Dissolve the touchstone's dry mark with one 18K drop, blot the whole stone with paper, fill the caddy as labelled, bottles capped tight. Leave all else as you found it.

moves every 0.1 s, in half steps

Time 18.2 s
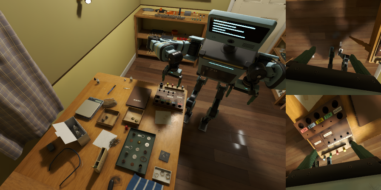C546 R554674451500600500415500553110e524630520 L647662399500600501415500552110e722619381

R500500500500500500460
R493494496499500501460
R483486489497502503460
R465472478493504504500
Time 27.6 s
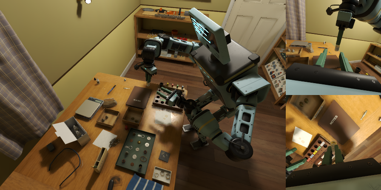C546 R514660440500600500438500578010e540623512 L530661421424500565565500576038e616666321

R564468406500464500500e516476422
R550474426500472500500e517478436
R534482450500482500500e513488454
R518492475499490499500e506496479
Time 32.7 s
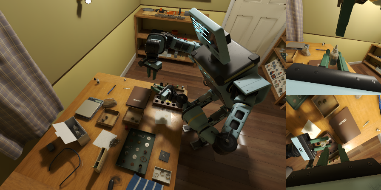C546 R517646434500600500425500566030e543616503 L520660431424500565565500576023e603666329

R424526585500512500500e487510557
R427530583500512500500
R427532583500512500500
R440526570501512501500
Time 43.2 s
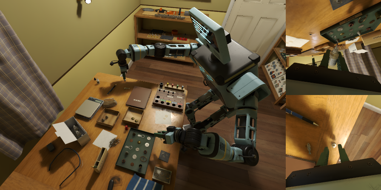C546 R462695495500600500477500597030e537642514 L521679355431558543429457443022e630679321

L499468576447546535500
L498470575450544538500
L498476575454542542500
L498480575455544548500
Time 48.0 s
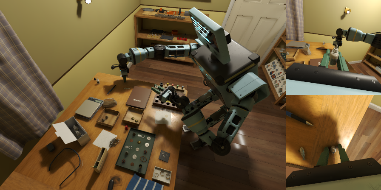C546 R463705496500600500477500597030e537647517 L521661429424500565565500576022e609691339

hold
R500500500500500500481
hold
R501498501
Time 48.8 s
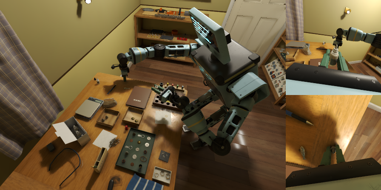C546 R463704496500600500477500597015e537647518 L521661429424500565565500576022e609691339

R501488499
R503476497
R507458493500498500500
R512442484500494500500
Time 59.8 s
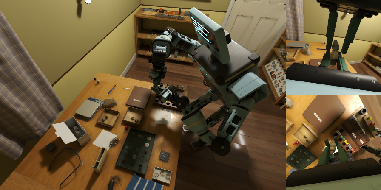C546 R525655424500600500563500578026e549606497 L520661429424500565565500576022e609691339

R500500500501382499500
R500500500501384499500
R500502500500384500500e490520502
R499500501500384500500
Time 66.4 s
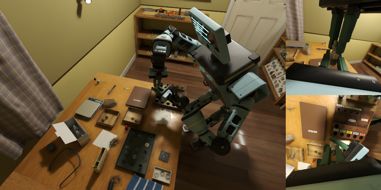C546 R525655424500600500600500509015e550604496 L521661429424500565565500576022e609691339

hold
hold
R501500501500500500512
hold
R500500500
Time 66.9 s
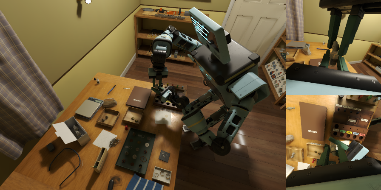C546 R525655424500600500600500509027e550604496 L521661429424500565565500576022e609691339

hold
R500500500500496500500
R500500500500456500500e497504500
R500500500500412500500
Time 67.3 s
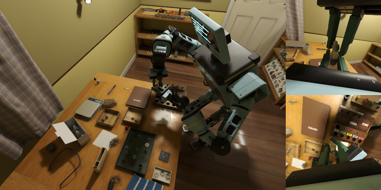C546 R525655424500600500598500522027e550604496 L521661429424500565565500576022e609691339

R500500500501390499500e490518502
R500500500501384499500
R500500500500384500500e490518502
R500500500500384500500
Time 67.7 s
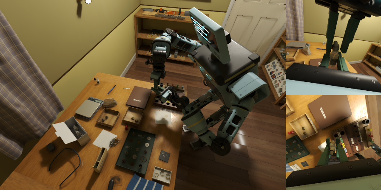C546 R525655424500600500538500592027e548608497 L521661429424500565565500576022e609691339

R500500500500384500500e492516500
R500500500501384499500
R500500500501382499500
R500502500500382500500e493516502
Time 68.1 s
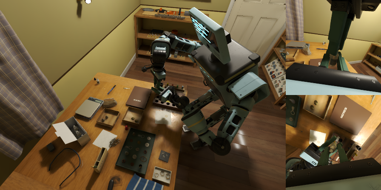C546 R525655424500600500454500589027e546613497 L521661429424500565565500576022e609691339

R500500500500384500500
R500500500500384500500
R500502500501382499500e497510497
R500500500500384500500
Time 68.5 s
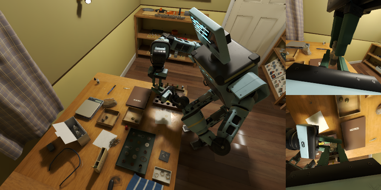C546 R525655424500600500402500522027e545616497 L520661429424500565565500576022e609691339

R500498500500384500500
R500500500500382500500
R500502500500382500500e496512496
R500502500500382500500
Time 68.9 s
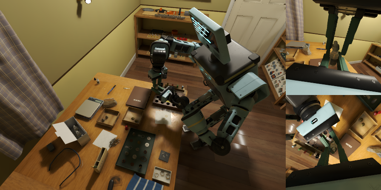C546 R525655424500600500421500439027e543619496 L520661429424500565565500576022e609691339

R500500500500384500500e499506499
R500500500500384500500
R500500500500382500500
R500500500500384500500e499506499
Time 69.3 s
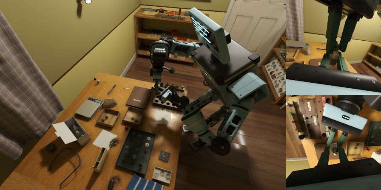C546 R525655424500600500496500400027e543621496 L521661429424500565565500576022e609691339

R500500500500384500500
R500498500500388500500
R501500499500428500500
R500500500500472500500
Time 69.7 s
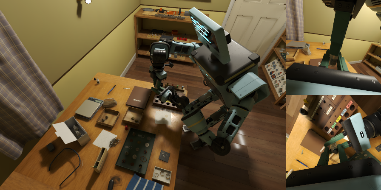C546 R525655424500600500557500418027e542623495 L521661429424500565565500576022e609691339

R500500500
hold
R500500500500502500473
hold
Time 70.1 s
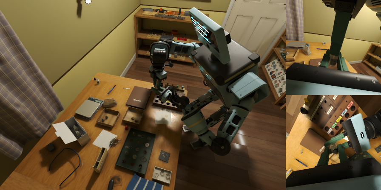C546 R525655424500600500557500418027e542623495 L521661429424500565565500576022e609691339

hold
hold
hold
hold
hold
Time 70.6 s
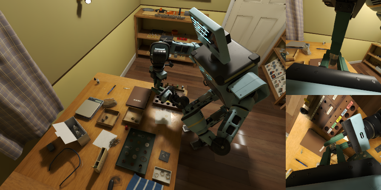C546 R525655424500600500557500418018e543623495 L521661429424500565565500576022e609691339

hold
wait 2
R500502500500504500500e502494504
R500502500500540500500e506476508
R499500501501582501500
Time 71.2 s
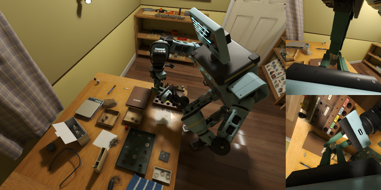C546 R525655424500600500539500408018e543621496 L520661429424500565565500576022e609691339

R499500501501602501500e506482506
R499502501500610500500
R499502501500610500500e504486504
R500502503500608500500
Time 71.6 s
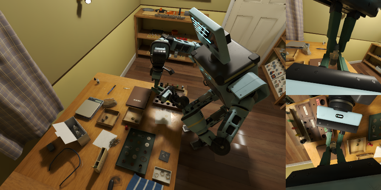C546 R525655424500600499461499408018e544617496 L521661429424500565565500576022e609691339

R501500501500610500500
R501500501501608499500e506484497
R501502501501608499500
R501502501500608500500
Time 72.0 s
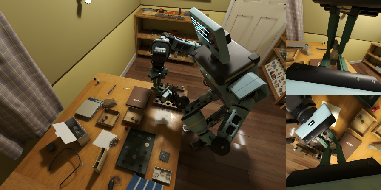C546 R525655424500600499407499464018e545614497 L521661429424500565565500576022e609691339

R501502501500610500500e506484500
R504502501501610499500
R504502501501608499500
R503502500500608500500
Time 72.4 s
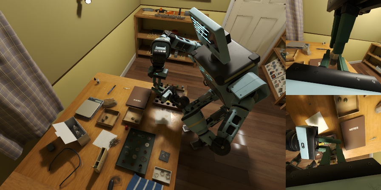C546 R525655424500600500410500544018e546612497 L521661429424500565565500576022e609691339

R503502500500608500500
R504502498500608500500e506490500
R504502498499608499500e508482500
R504502498499606499500
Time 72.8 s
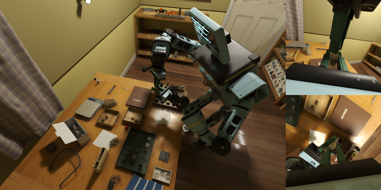C546 R525655424500600500470500595018e547609497 L521661429424500565565500576022e609691339

R503502500499590499500
R501502499500570500500e507488496
R501502499500562500500
R503502497500560500500
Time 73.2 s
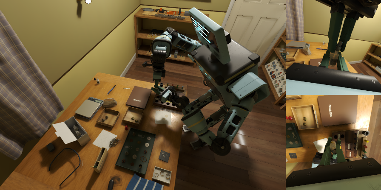C546 R525655424500600500518500598018e549606497 L521661429424500565565500576022e609691339

R501502499500560500500
R501502499499560499500e507488498
R501502499499560499500
R501502499500560500500
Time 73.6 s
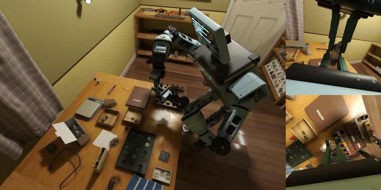C546 R525655424501600500564500577018e550604496 L521661429424500565565500576022e609691339

R500502497500560500500
R500502497499560501500e493510502
R500502500499560501500
R500502500500560500500
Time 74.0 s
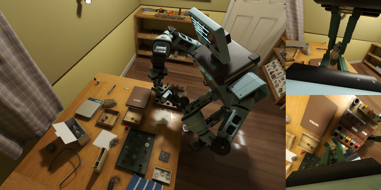C546 R525655424500600500591500541018e550605497 L520661429424500565565500576022e609691339

R499502499500560500500
R499502499500558500500
R499502499499538501500
R500502500499514501500
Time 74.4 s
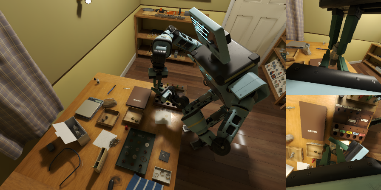C546 R525655424500600500600500509018e551603496 L520661429424500565565500576022e609691339

R500502500500502500500
hold
hold
R499502501500500500510
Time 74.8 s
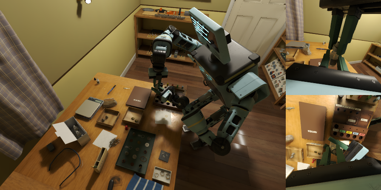C546 R525655424500600500600500509018e551603496 L520661429424500565565500576022e609691339

R499502501500500500509
hold
hold
R500500500500494500500
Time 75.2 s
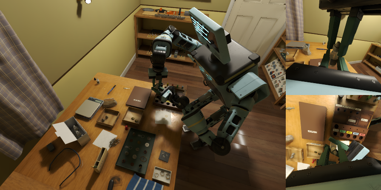C546 R525656424500600500600500509027e550604496 L521661429424500565565500576022e609691339

R500500500500456500500
R500500500500412500500e493512502
R501500499500388500500
R501498499500384500500
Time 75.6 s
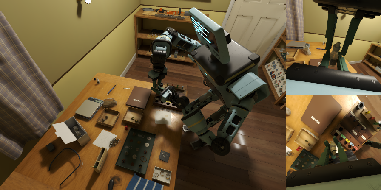C546 R525656424500600500574500568027e549606497 L521661429424500565565500576022e609691339

R500500500500382500500e490516502
R499500501500384500500
R500500500501384499500
R500500500501384499500e491520497
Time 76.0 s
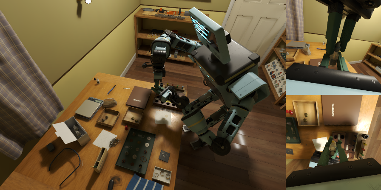C546 R525656424500600500496500600027e547611497 L521661429424500565565500576022e609691339

R500502500500382500500
R500500500500382500500e494514500
R500500500500384500500
R501500499500384500500
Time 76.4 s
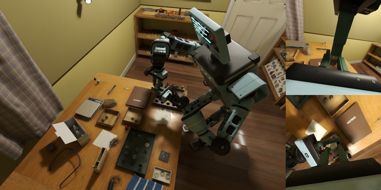C546 R525655424500600499421500561027e545614497 L521661429424500565565500576022e609691339

R500502500501384499500e496514499
R500500500500384500500
R500500500500384500500e496512499
R499500501501382501500
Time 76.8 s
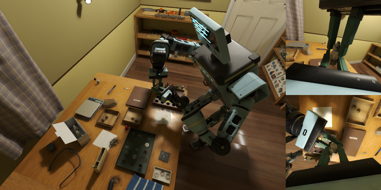C546 R525656424500600500402500479027e544617497 L521661429424500565565500576022e609691339

R500500500500382500500e497508494
R501500499500382500500
R500500500500382500500
R500500500500384500500e497508494
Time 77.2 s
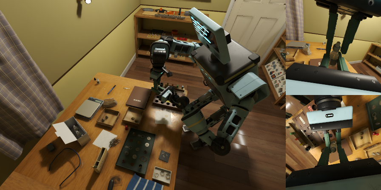C546 R525656424500600500454500411027e543620496 L521661429424500565565500576022e609691339

R500500500500384500500
R500500500500384500500
R500502500500384500500e497510497
R500500500500390500500
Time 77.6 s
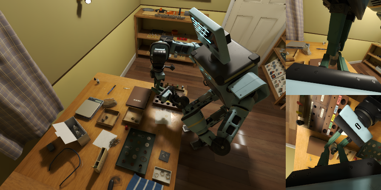C546 R525656424500600500538500407027e543622495 L521661429424500565565500576022e609691339

R500500500500426500500
R500500500500472500500
hold
hold
R500500500500500500473
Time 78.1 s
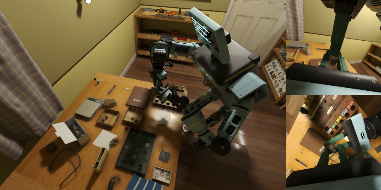C546 R525655424500600500557500418027e542623495 L521661429424500565565500576022e609691339

hold
hold
hold
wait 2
R500500500500506500500e503488503
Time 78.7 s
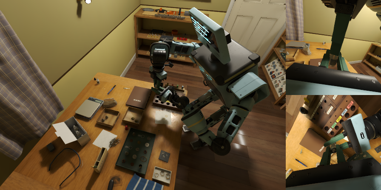C546 R525655424500600500558500418018e542623495 L520661429424500565565500576022e609691339

R500500500500542500500e507472510
R499500501500582500500
R499500501500602500500e504484504
R499502501501608501500
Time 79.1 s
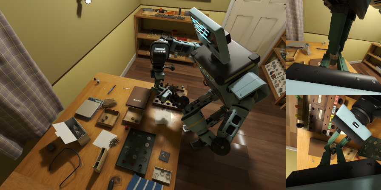C546 R525655424500600499520499402018e544619496 L521661429424500565565500576022e609691339

R499500501501608501500e504486498
R500502500500608500500
R501502501500608500500e504486504
R500502503500608500500
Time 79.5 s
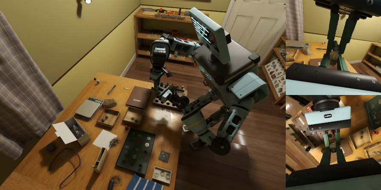C546 R525656424500600499435499424018e544616497 L521661429424500565565500576022e609691339

R501500501500608500500
R501502501501608499500e507484498
R501502501501610499500
R503500500501608499500
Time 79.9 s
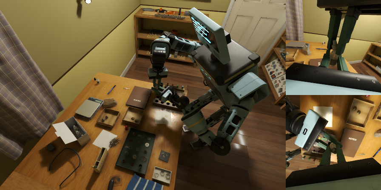C546 R525656424500600500401500485018e546613497 L521661429424500565565500576022e609691339

R504500501500608500500
R504502501500608500500
R503502500500608500500
R503502500501608499500e508484497
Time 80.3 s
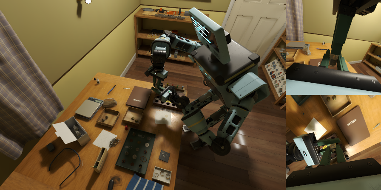C546 R525655424499600500428500569018e546611497 L521661429424500565565500576022e609691339

R504502498499606499500
R504502498500604500500e510482501
R503502500500590500500
R503502497500570500500
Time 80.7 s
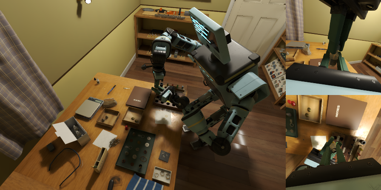C546 R525656424500600500488500599018e548607497 L521661429424500565565500576022e609691339

R503502497499560499500
R501502499499560499500e507488498
R501502499499562499500
R501500499500560500500
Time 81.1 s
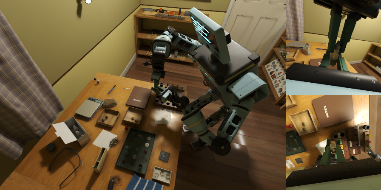C546 R525656424500600500540500592018e549605497 L521661429424500565565500576022e609691339

R501502499500560500500
R501502499499560501500
R501502499499560501500e497502500
R501502499500560500500
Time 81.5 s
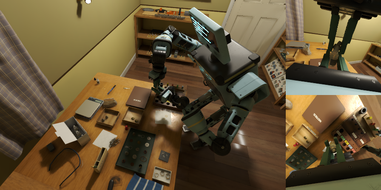C546 R525656424500600500576500565018e550604497 L521661429424500565565500576022e609691339

R500502497500560500500
R500502497500560500500
R501502499499560501500
R500502500499556501500
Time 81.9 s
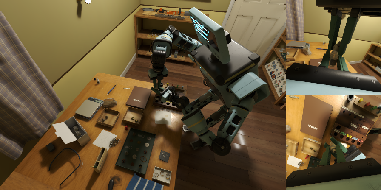C546 R525656424500600500597500525018e551603496 L520661429424500565565500576022e609691339

R500502500500536500500
R499502499500514500500
hold
hold
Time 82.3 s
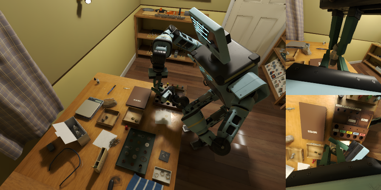C546 R525656424500600500600500508018e551603496 L520661429424500565565500576022e609691339

hold
R501498499501488496500
R501496499504476493500
R499496499511474488500
R499496499517478483500
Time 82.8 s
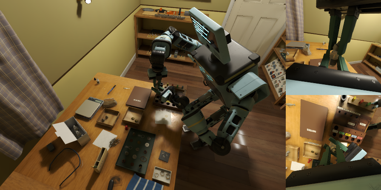C546 R525655424504600503598496518018e551605493 L521660429424500565565500576022e609691339

R500498497521480478500
R500498497522480480500
R501500499515474487500
R500504500506470494500
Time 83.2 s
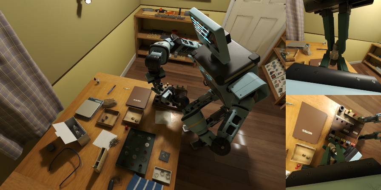C546 R525655424516597520593478530018e553611479 L520660428424500565565500576022e609691339

R500504500500466497500
R499504499500466500500
R498504496499466501500
R498504496497466500500
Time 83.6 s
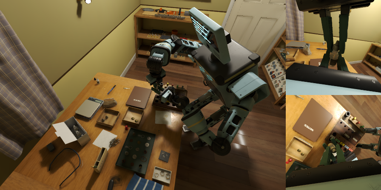C546 R525655424511596525581477553018e554612478 L520661428424500565565500576022e609691339

R500502497499466499500e504494498
R503502497500466500500
R503502497500464500500
R501502499499464499500
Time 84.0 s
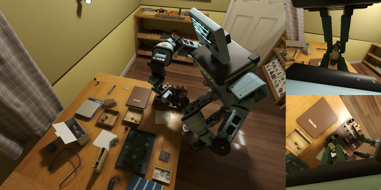C546 R525656424505596527566477571018e554610479 L521661428424500565565500576022e609691339

R501502499499466499500
R500502500499466499500
R499502499500464497500
R499502499501466499500
